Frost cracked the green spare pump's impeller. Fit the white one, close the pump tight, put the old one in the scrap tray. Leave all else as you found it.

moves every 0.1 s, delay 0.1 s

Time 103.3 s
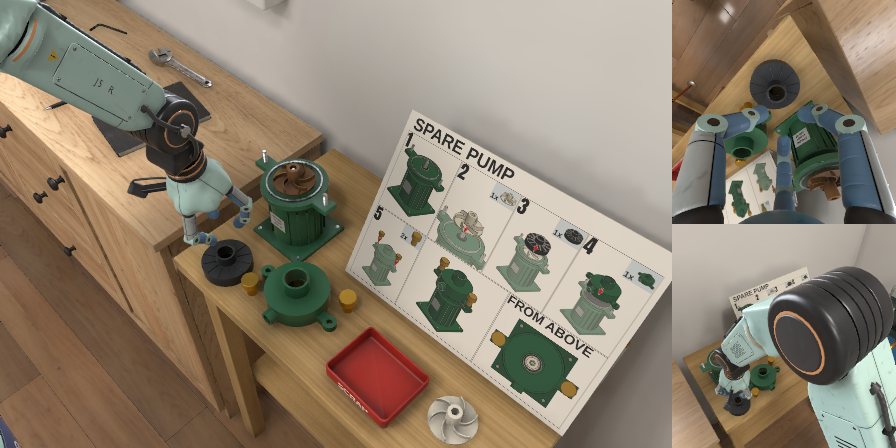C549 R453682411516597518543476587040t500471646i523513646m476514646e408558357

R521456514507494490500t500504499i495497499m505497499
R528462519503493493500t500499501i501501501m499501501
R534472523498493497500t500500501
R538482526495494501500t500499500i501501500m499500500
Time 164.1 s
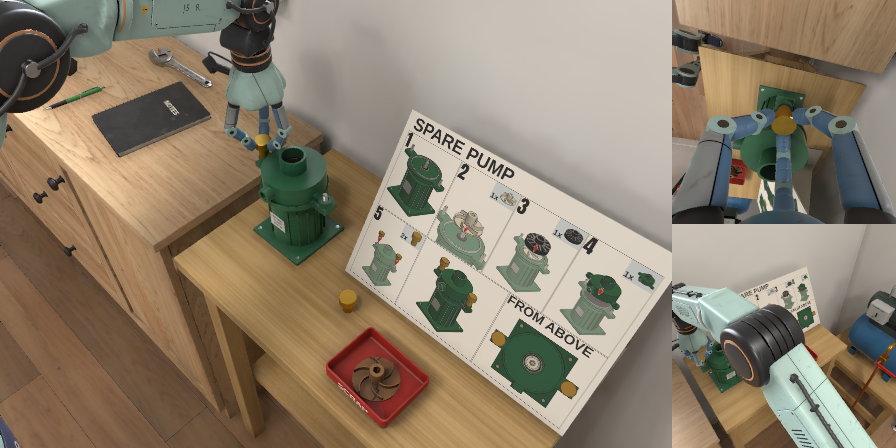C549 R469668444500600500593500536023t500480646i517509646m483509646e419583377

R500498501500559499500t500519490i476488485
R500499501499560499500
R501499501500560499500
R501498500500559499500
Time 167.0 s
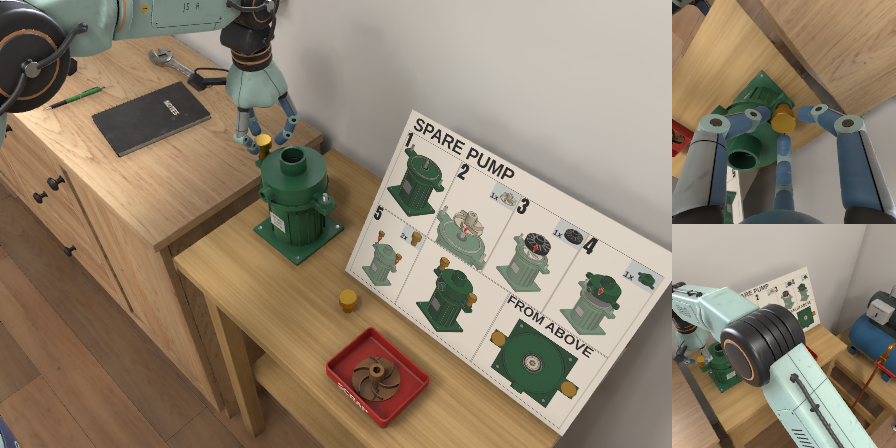C549 R469668444500600501537499593036t500474646i523513646m477513646e419582377

R500500500500441500500
R500500500500441500500
R500500500500441500500
R500500500500441500500
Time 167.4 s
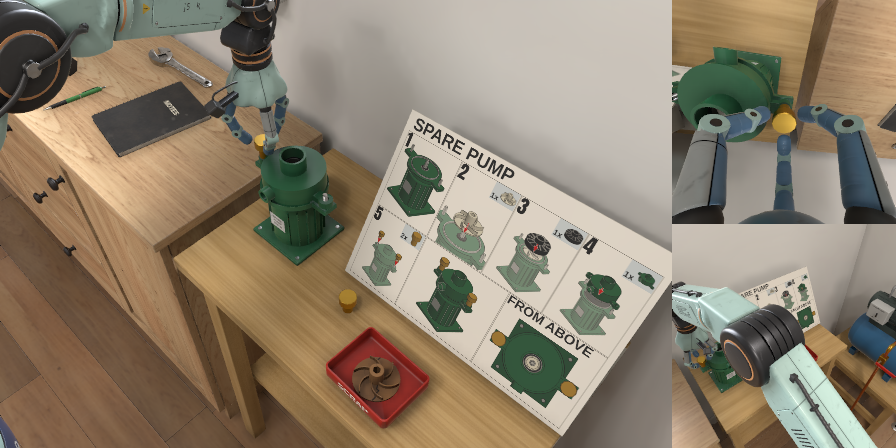C549 R469668444500600500451500587036t500474646i523513646m477513646e419583377

R500500500501441500500
R500500500501440501500
R500500500500440501500
R500500500500442500500
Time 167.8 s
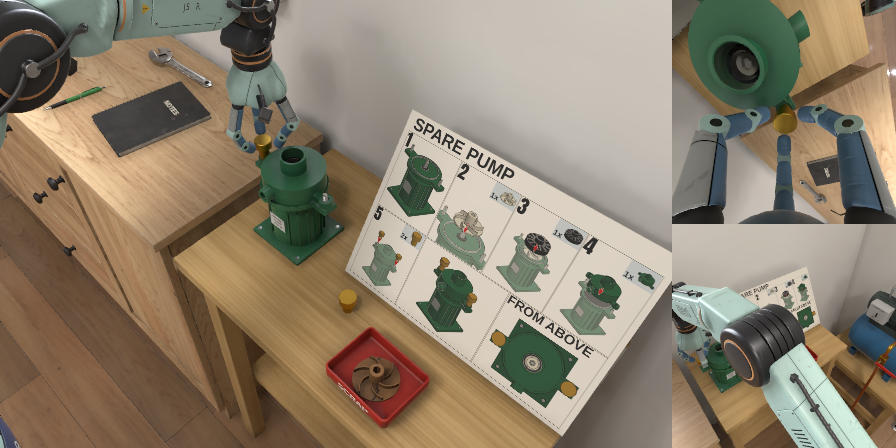C549 R469668444500600500401500517036t500474646i523513646m477513646e419582377

R500500500500445500500
R500501500500459500500t500503500i496498500m504498500
R500501500500480500500
Rt500503500i496498500
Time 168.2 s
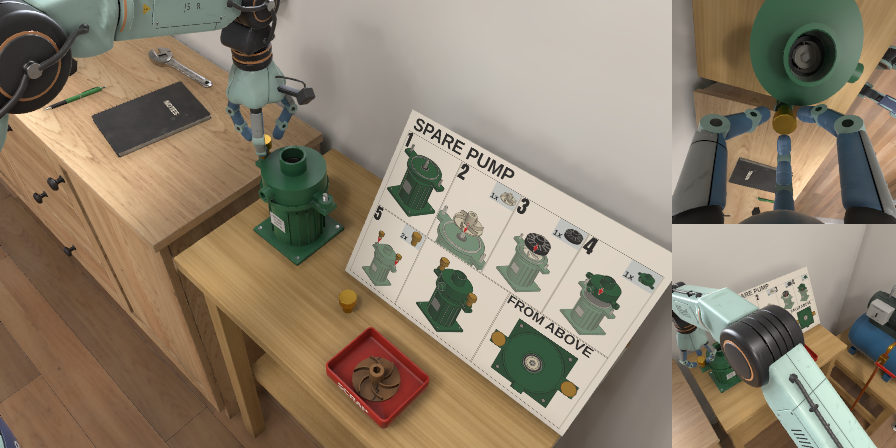C549 R469668444500600500418500443035t500474646i522513646m478513646e419583377

Rt500503501i496498500m504498500
Rt500503501i496498500m504498500
Rt500504500i501500500m499500500
Rt500502499i496497498m504497498
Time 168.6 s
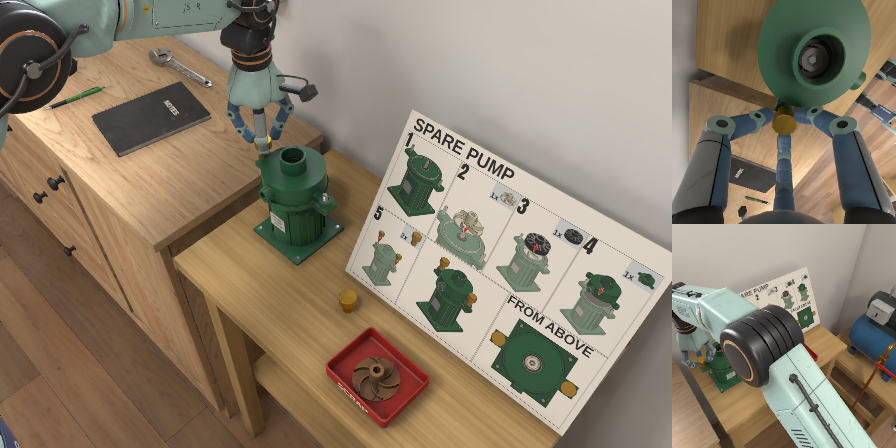C549 R469668444500600500421500439027t500478647i519511647m481511647e419583377

Rt500509495i485492492m514492492
Rt500516491i476486486m524486486
Rt500519490i474485483m526485483
R500499500500510500500t500518491m526486484
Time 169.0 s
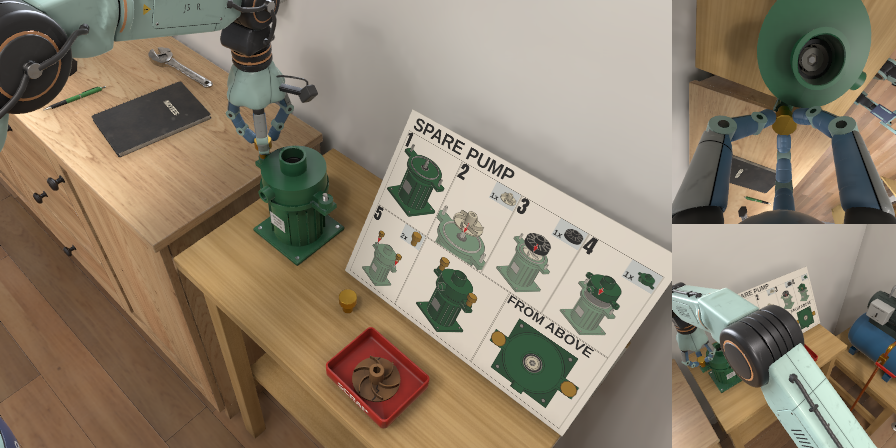C549 R469668444500600500420500439023t500481645i518510646m482510646e419583377

R500499500500529500500i474486484
R500499500500545500500i474487484
R500499500500554499500
R500499500500558499500
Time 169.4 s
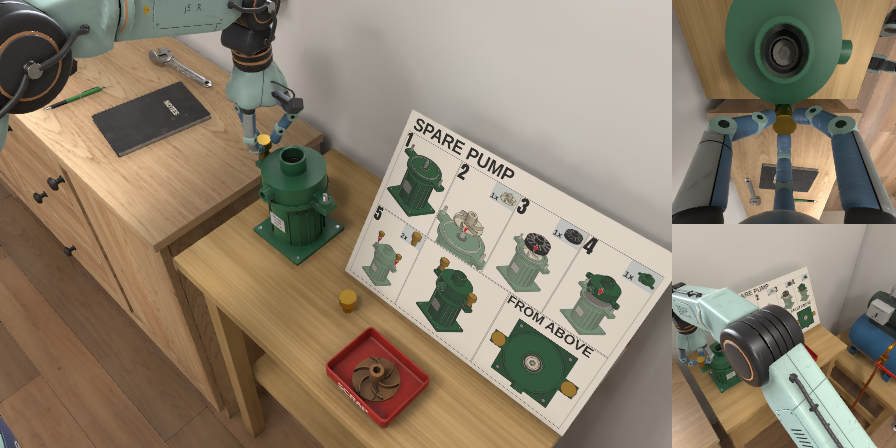C549 R469668444500600500401500483023t500481645i518509646m483510646e419583377

R500499501500560499500
R500499501500559500500
R500499501500559500500
R500499501500559500500
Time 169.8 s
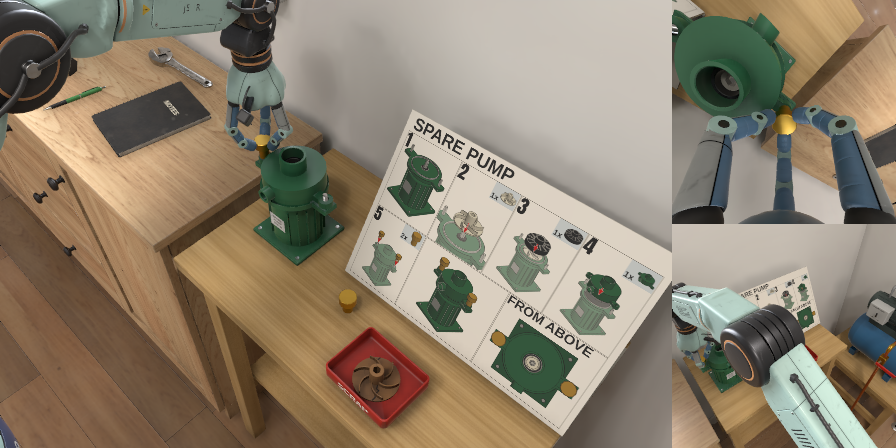C549 R469668444500600500425500566023t500481645i518509646m483510646e419582377

R500499501499560500500i472489484m524486485
R500499501499560500500
R500499501500560499500
R501499501500559499500
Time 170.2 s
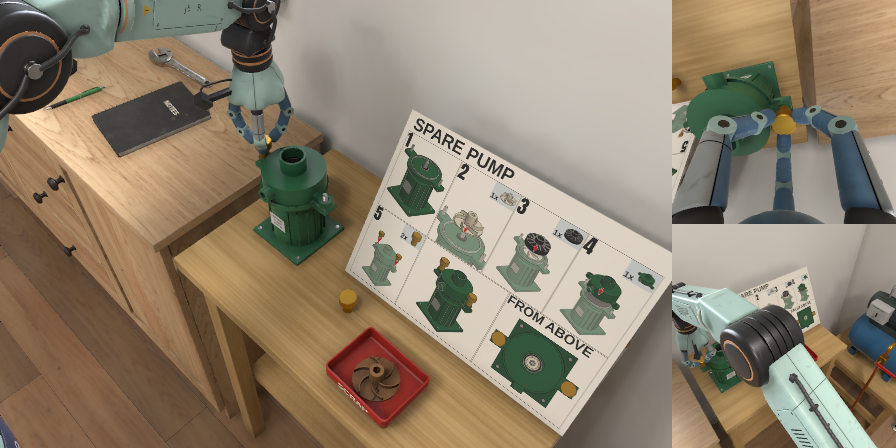C549 R469668444500600500505500600023t500480646i518509646m483509646e419583377

R501499501500559499500
R501499501500560500500
R501499501500559500500
R501499501499559499500
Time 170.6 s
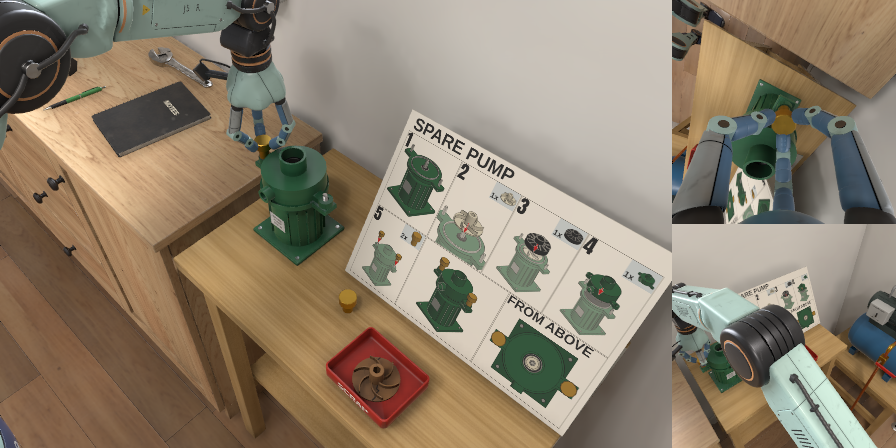C549 R469668444500600500580500559023t500480646i517509646m482509646e419583377

R501499500499560499500
R501499500500560499500
R501499500500559499500
R501498500500559500500
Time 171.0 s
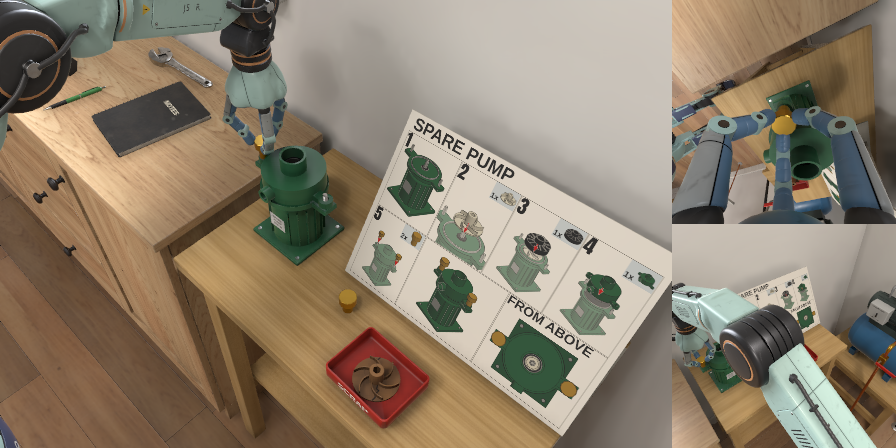C549 R469668444500600500597500474023t500480646i517509646m482509646e419583377

R501498500500560500500
R501499500500560499500
R500498500500559499500i474489484
R500498500500556500500m527488483
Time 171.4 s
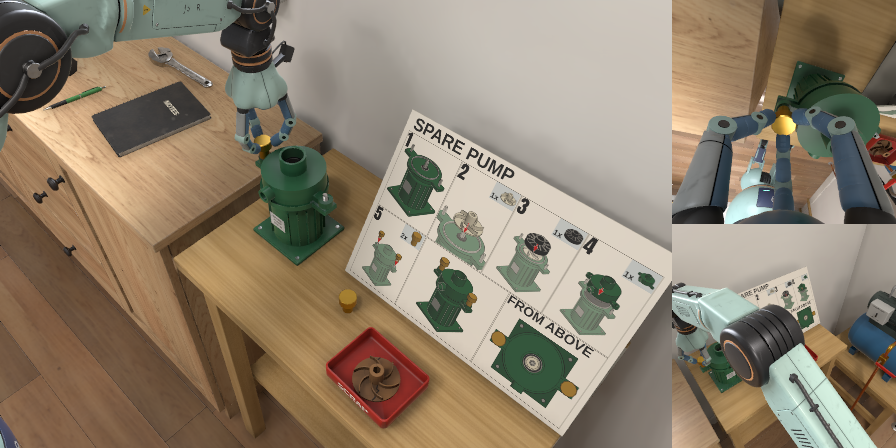C549 R469668444500600500541500409023t500481646i517509646m482509646e419583377

R501499500499552500500
R501498500499538499500
R501498500500518499500m524484484
Rt500517491i471492484m523481484
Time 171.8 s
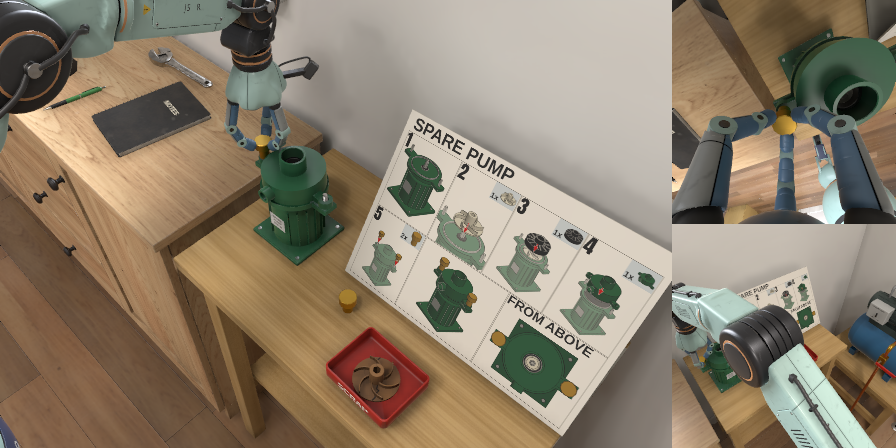C549 R469668444500600500478500402023t500482645i519507646m485514646e419583377

hold
Ri471493483m522479483
hold
Ri470494483
Rt500509496i485495493m512489493
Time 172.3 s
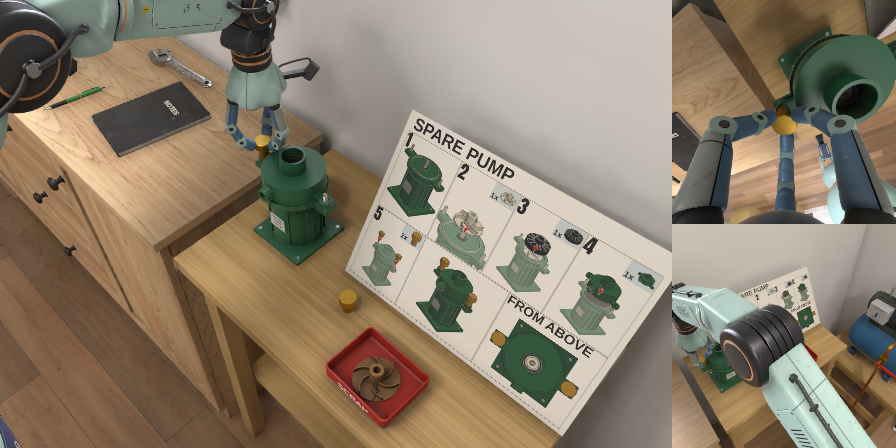C549 R469668444500600500477500403023t500481645i518507646m484513646e419583377

Rt500501500i500499500m501500500
R500497500t500498500i502501500m499501500
Rt500496500i503502500m497502500
Rt500496499i503502499
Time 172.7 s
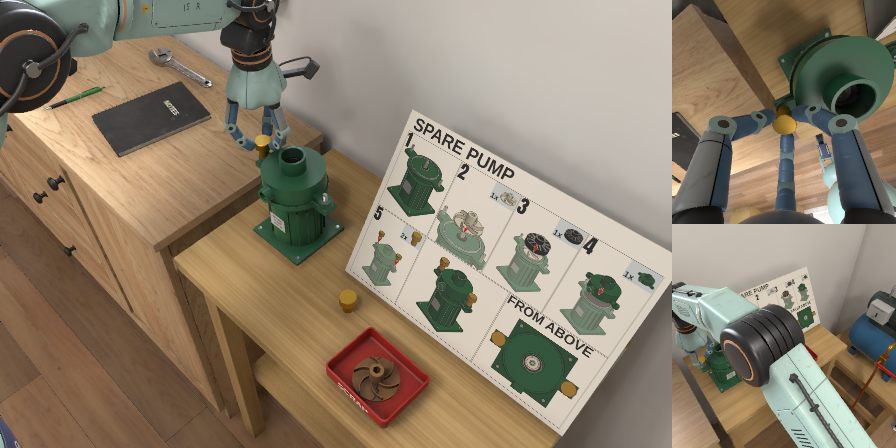C549 R469668444500600500477500403028t500479646i520508646m482515647e419582377

Rt500498500
Rt500498500i502502500m498500500
Rt500498501i501503501m497498500
R500501500500497500500t500498501i500503501m497498500
R500501500500483500500t500498501
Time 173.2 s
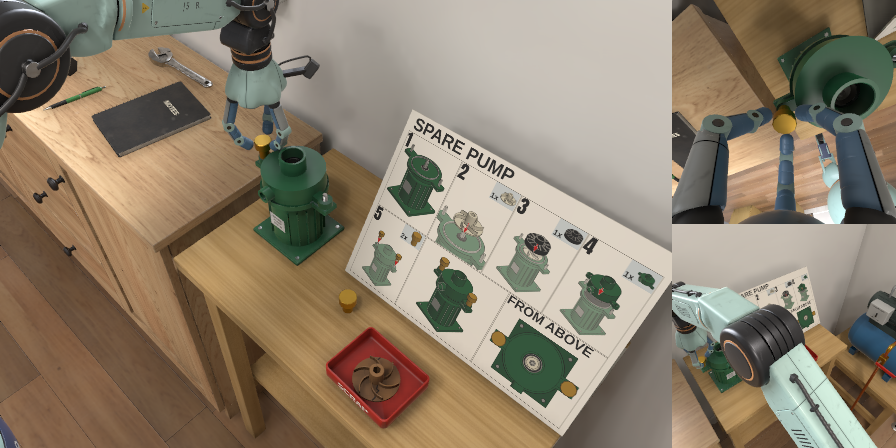C549 R469667444500600500477500403034t500476646i523511646m479515647e419582377

R500500500500467501500m499499500
R500500500500453501500i500501500
R500500500500447500500
R500500500500450500500
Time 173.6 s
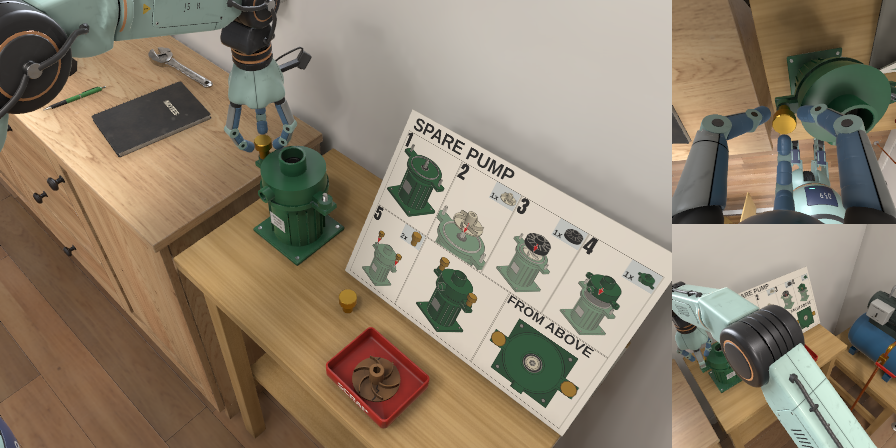C549 R469668444500600500521500402036t500474647i523513647m477514647e419583377

R500501500500458500500t500505500i496498500m504497500
R500501500501476501500
R500500500501492501500t500505500i496498500m504497500
R500500499500499500500t500504500i496498500m502499500
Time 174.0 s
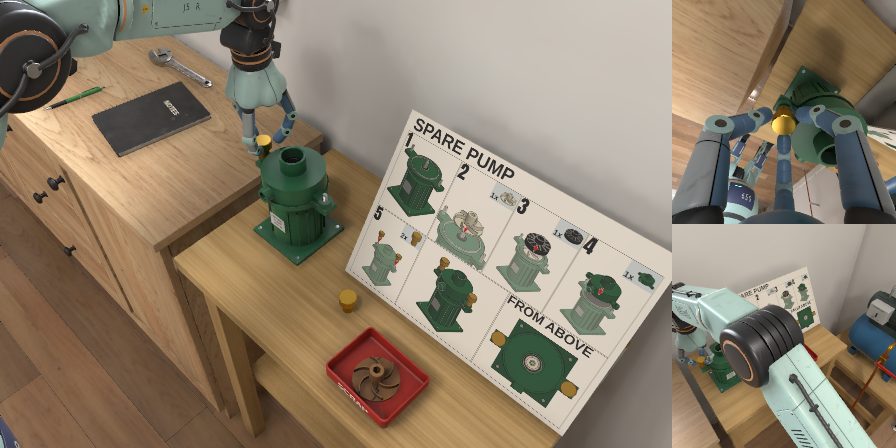C549 R469668444500600500572500431030t500478647i520512647m480512647e419583377

R500500500t500506497i493496496m508496496
Rt500510495i488493494m513493493
R501500500500502500500t500511495i487492493m515491492
R501499500500514500500t500512494i485491492m517490491
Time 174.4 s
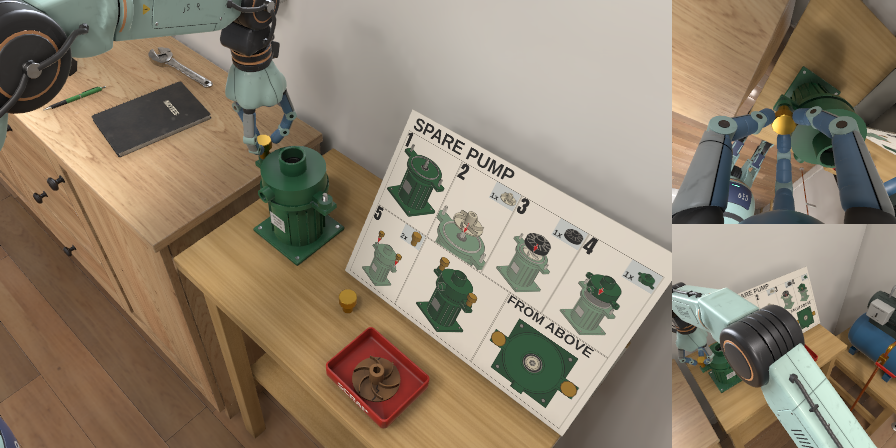C549 R469668444500600500573500431025t500480646i517510646m481511646e419583377

R500499500500528500500t500513494i484491491m518490490
R500499500500535499500t500516492i481491489m520487488
R501499500500533499500t500514494i481494491m516486490
R500499500500520500500i480496491m515483490
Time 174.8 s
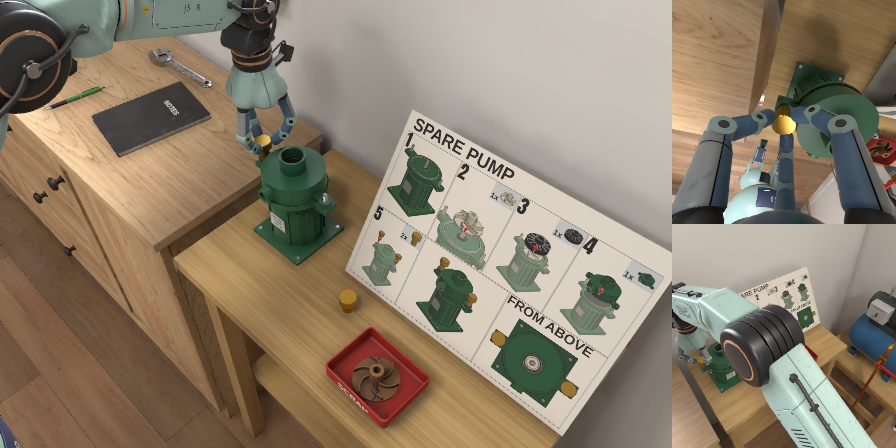C549 R469668444500600500545500411023t500481646i518506645m485514646e419582377

R501499500500507500500t500516492i477497489m515479488
Rt500518491i474497487m517476486
Rt500519490i474497486m518474484
Ri474498487
R499499500500501500500i474499487m517473484
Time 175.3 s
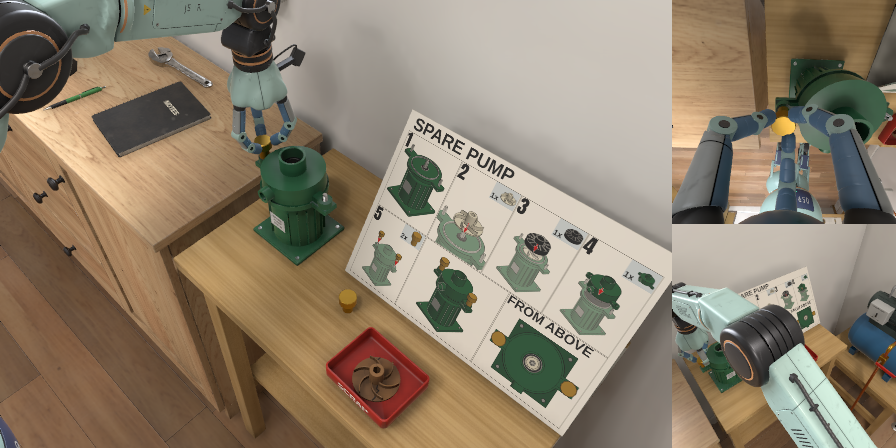C549 R469668444500600500529500404023t500481646i517504645m485515646e419583377

Rt500510495i488497494m511487493
R499498500t500500501i500499500m501500500
Rt500498500i502501500m498501500
R500498500t500496500i503502500m496501500
Rt500496499i502502499m496501499
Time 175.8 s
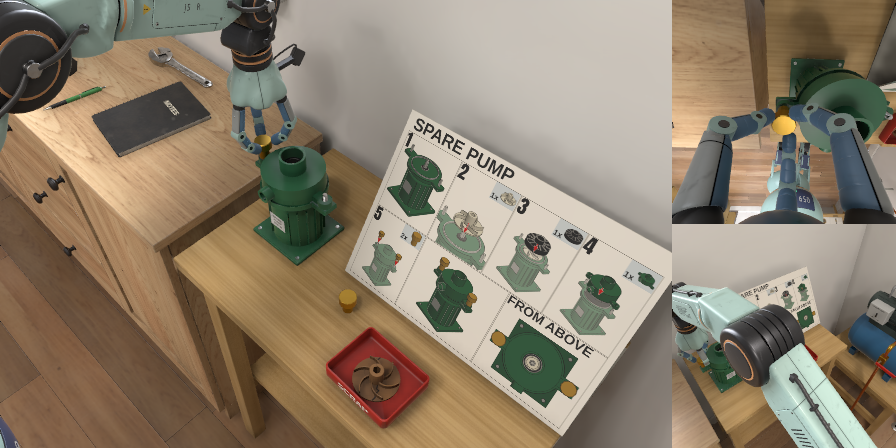C549 R469668444500600500529500404027t500479647i520504646m484517646e419583377

Rm497501500
Rt500498500i502504500m497499500
R500498500t500498501i502505502m497497501
R500493500i501505502m497497501
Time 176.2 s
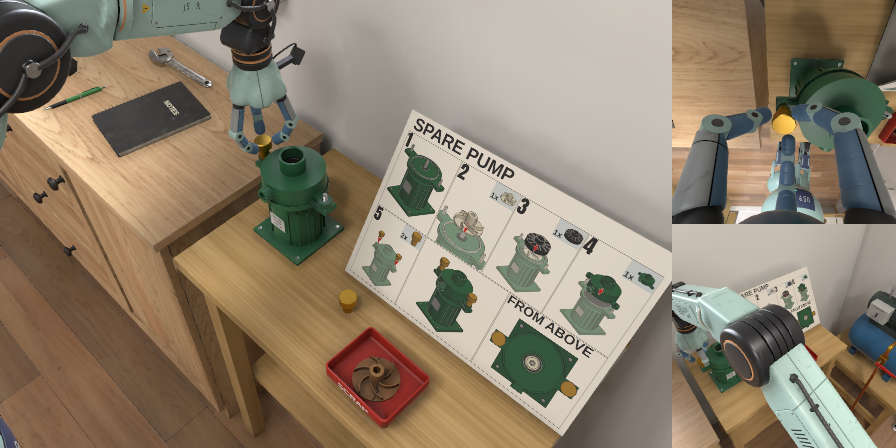C549 R469668444500600500528500404033t500475646i522507645m480517646e419582377

R501486497502497498500i501504501
R504478492506493495500m499499500
R509476481509485491500t500499500i501502500m499499500
R517481468510475486500
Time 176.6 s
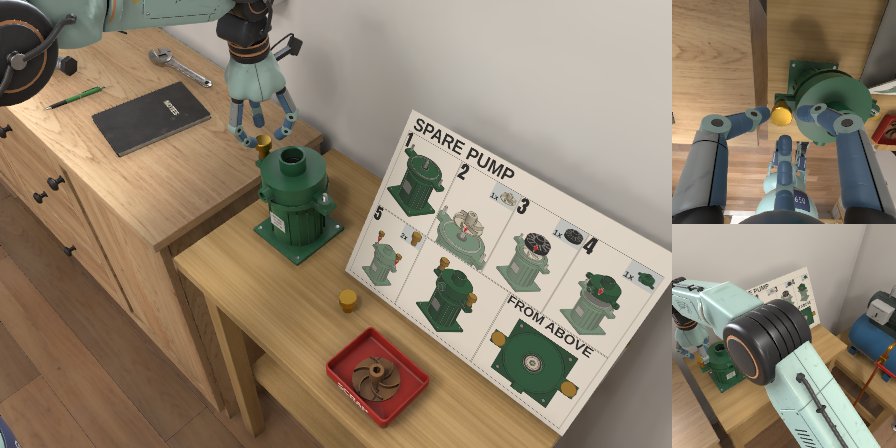C549 R470662442504600504533503406037t500473647i523512646m477515647e417577373

R524487458508469482500t500499500i501501500m499500500
R528492451505466480500m499500500
R529497449501465479500t500499500i501501500m499500500
R529502449496466479500
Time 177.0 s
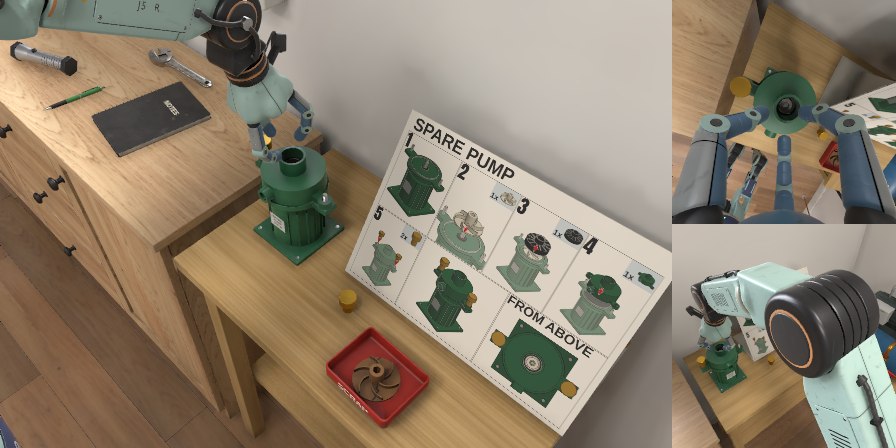C549 R480656426523595521570499429039t500472647i524514646m476514647e411560356

R528511452491467481500t500499500m499501500
R527520455487467485500
R526530459483467490500t500499500m499501500
R525538463480466495500i501500500
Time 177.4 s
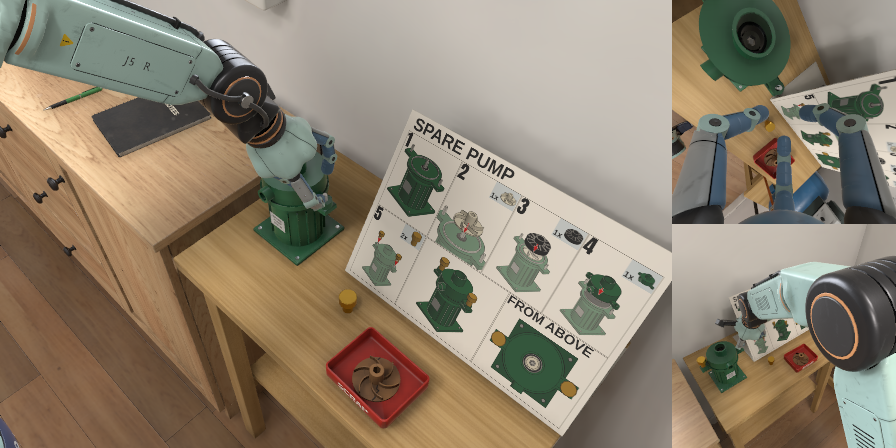C549 R492660405536590526592471473041t500471647i525514647m476514647e412556347

R521546468480466500500t500499500i501501500m499500500
R517551475481467505500
R513551482482471510500
R509546489485478513500
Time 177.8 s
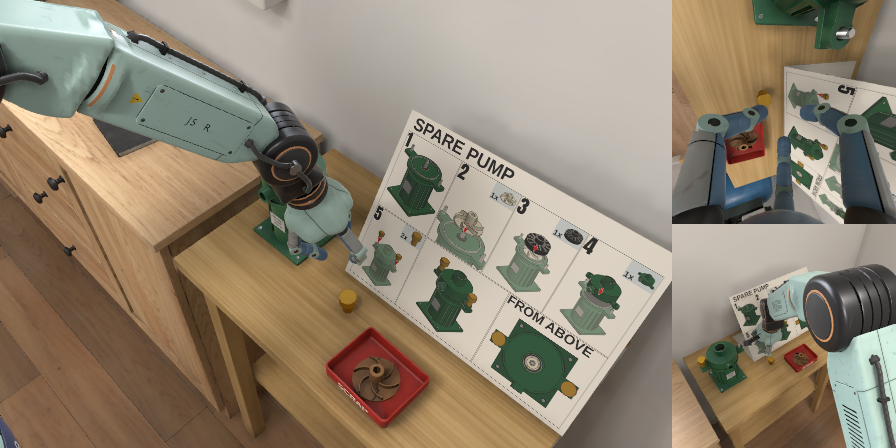C549 R501679391526595516591471529043t500470647i526515647m475515647e425566349

R505536494489486514500
R502523498492494513500
R501511500495499509500
R500505500
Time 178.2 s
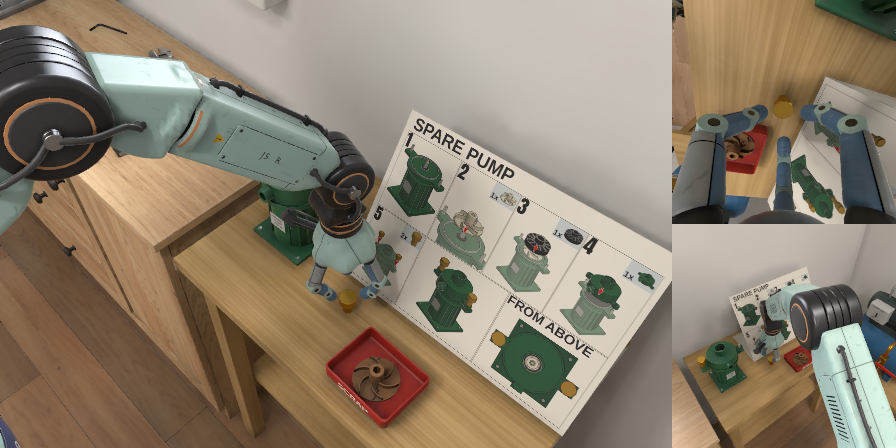C549 R504695387504600502585496553043t500470647i526515647m474515647e438583354

R500501500
R500500500500500500500
hold
hold
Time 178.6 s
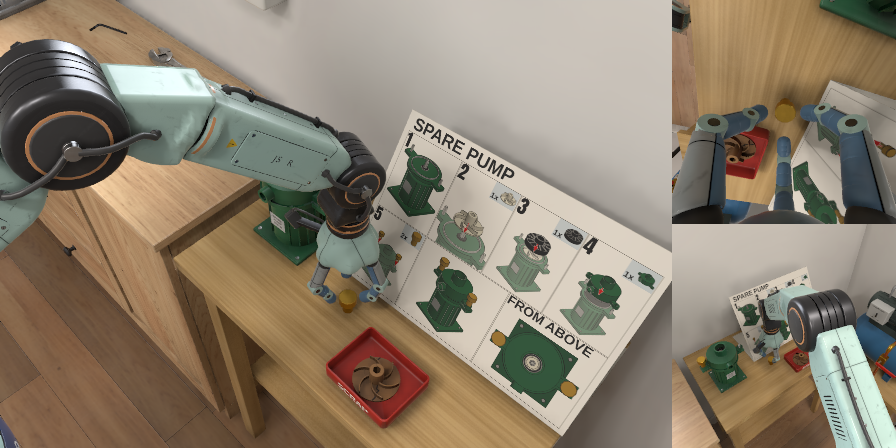C549 R504696387500600500585500553043t500470647i526515647m474515647e440585354

hold
R500503501t500501500i499499500m502499500
R500507501500501500500m501499500
R501512501500502500500t500505499i494496498m506496498
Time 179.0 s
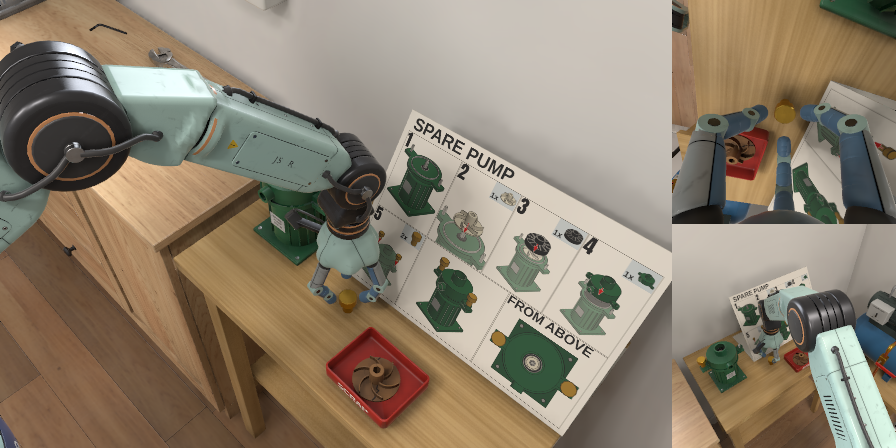C549 R504697387500600500585500553042t500471647i525515647m475514647e440586355

R501514501t500505500i496498500m504498500
R500513501t500505500i492495500m504498500
R500508500t500504501i498499501m503499501
R500504500t500505500i496498500m504498500
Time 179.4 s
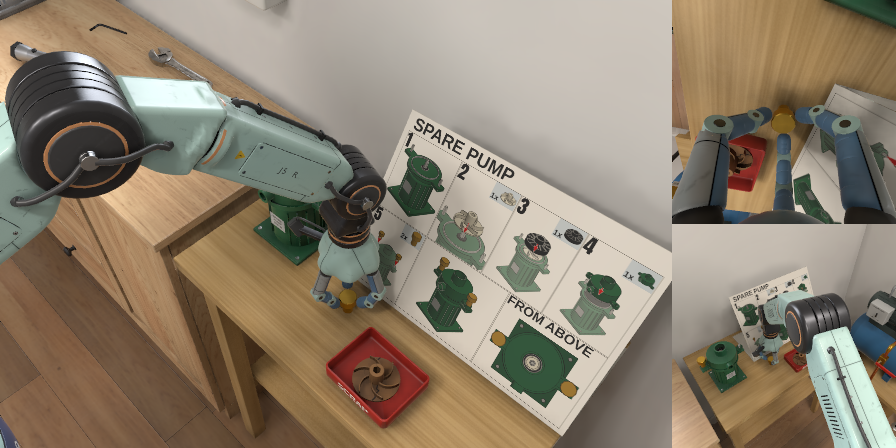C549 R504702388500600500586500551030t500476646i519511646m480512646e441589356

Rt500503500i499500500m502499500
Rt500506497i491495496m508495496
Rt500513493i482489490m517490490
Rt500518490i477486485m523487485
Rm522487487
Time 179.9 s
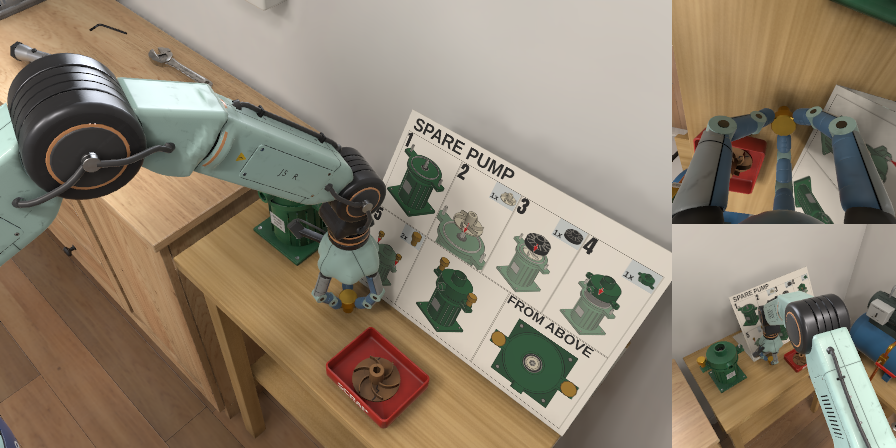C549 R504703388500600500586500551024t500479646i517510646m482510646e442590356

R500499500t500517492
R500495500i478487487m521488488
R500490500500497500500
R500482500500489500500
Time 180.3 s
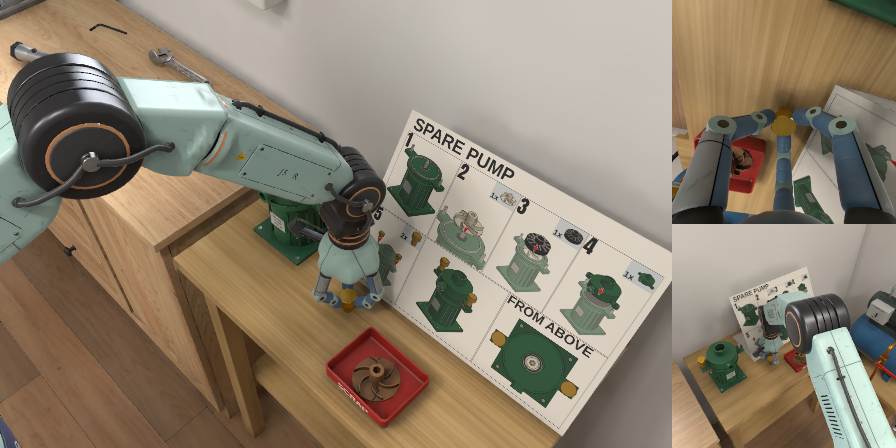C549 R504702388500600500586500551023t500480646i517510645m483510645e441589356

R500474501500479500500
R500469502500466500500t500519490i476485484m524487485
R499468503500457500500
R498469506500453500500
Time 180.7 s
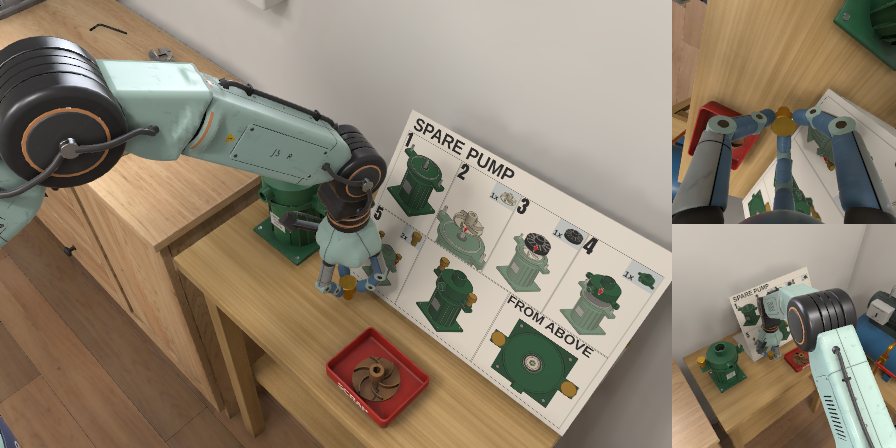C549 R504692388500600500566500575023t500480646i517510645m483510645e438584354

R498469508500450501500
R497471511500450501500
R496473515500450501500
R495474518500450500500
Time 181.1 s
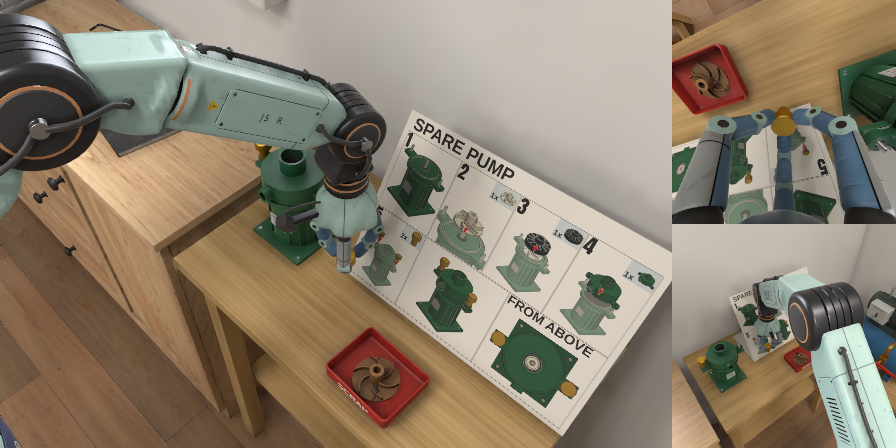C549 R503679391500600500499500600023t500480645i517510645m483510645e434578354

R494476521500451500500
R493477522501450501500
R494478522501451501500
R494479524500450500500
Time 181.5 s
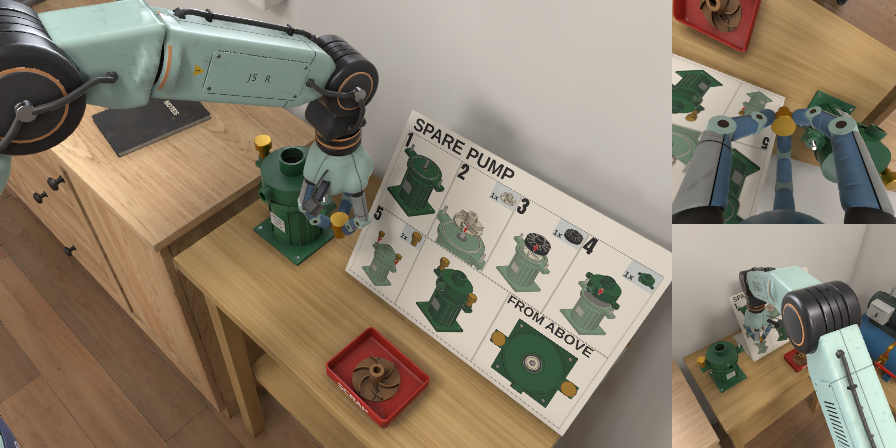C549 R500668400500600500431500572023t500480645i517510645m483510645e431576356

R493483526500450500500
R492489527501451500500
R492495526501452500500
R494503520500461500500
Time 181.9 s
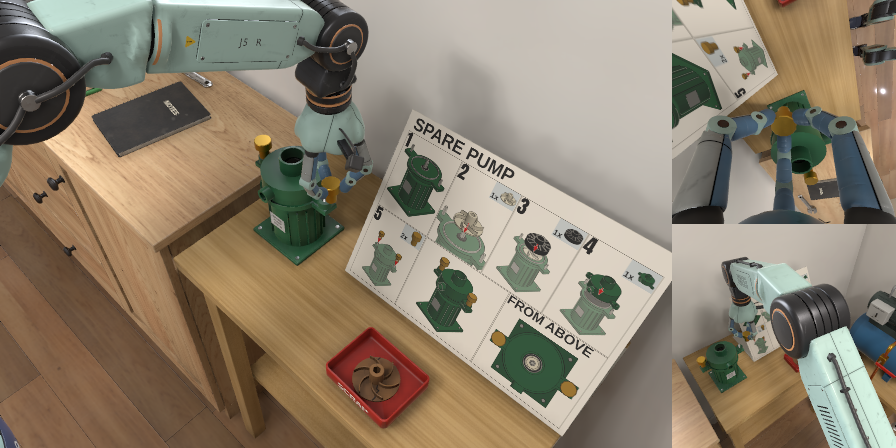C549 R497661411500600500400500507023t500480645i517510645m483510645e429578361

R496509514500471500500
R498511507500483500500
R499509502
R500505500501499500500
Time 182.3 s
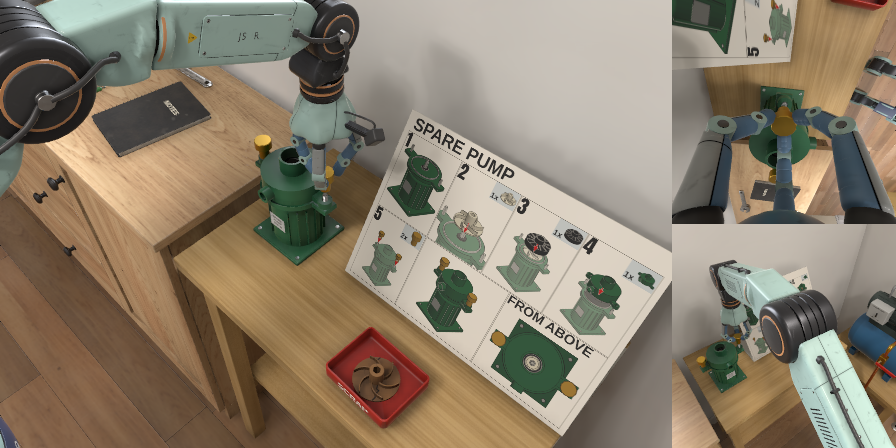C549 R495663417500600499408500462023t500480645i517510645m483510645e430581365

hold
R500499500
hold
hold
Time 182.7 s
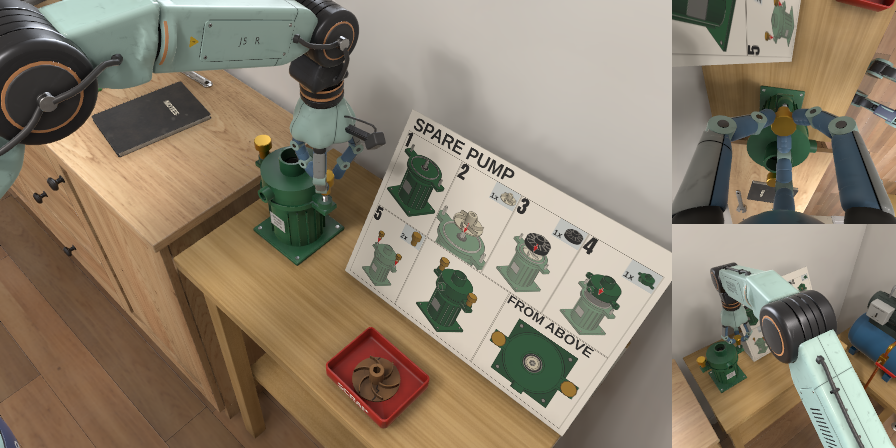C549 R495665417500600500408500461023t500480645i517510645m483510645e430581365

R500500500
R500501499
R500502499
R500503500
R500505500
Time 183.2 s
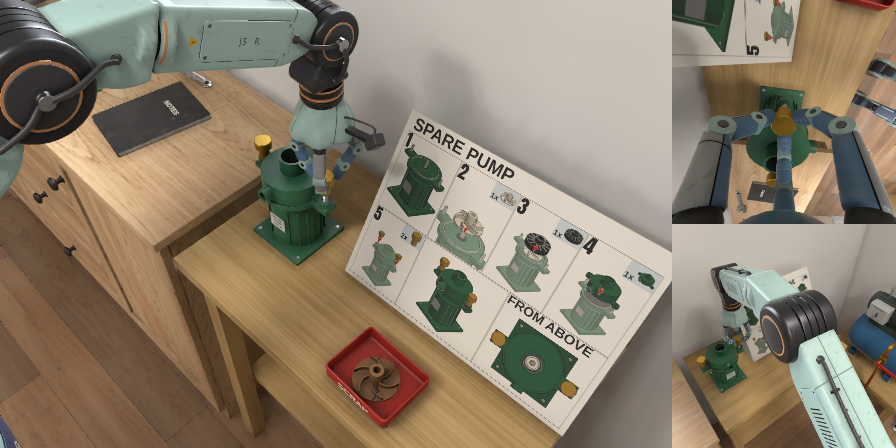C549 R495665417500600500408500461023t500480645i517510645m483510645e430581365

R500506500
R500506499
R500504500500503500500
R500502500500522500500
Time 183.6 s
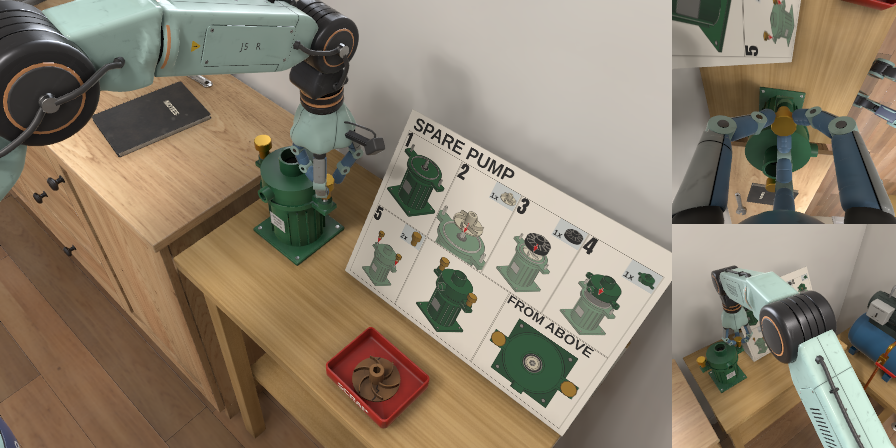C549 R495667417500600500408500461023t500480645i517510645m483510645e430582365

R500501500499542500500
R500501500499554500500t500518491i475486484m523486486
R500501501500558500500
R500501501500559500500
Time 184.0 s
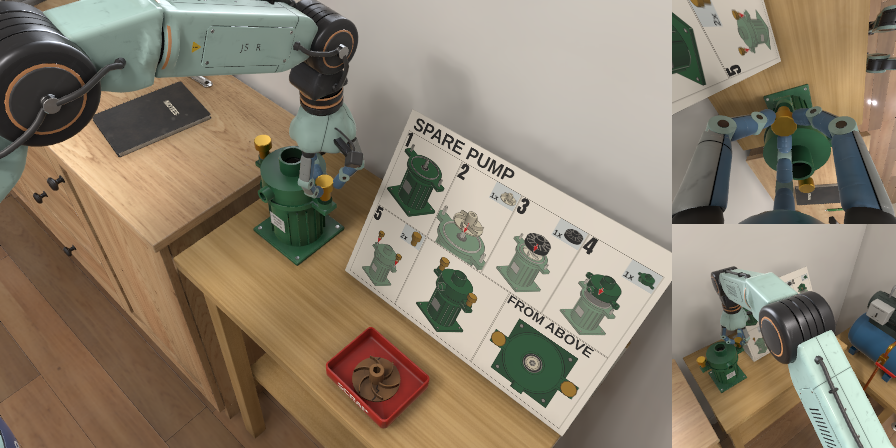C549 R495668417500600500401500513023t500480645i517510645m483511645e430582365

R501501501500559500500
R501501501500560500500
R501501500500560500500
R501501500499559500500
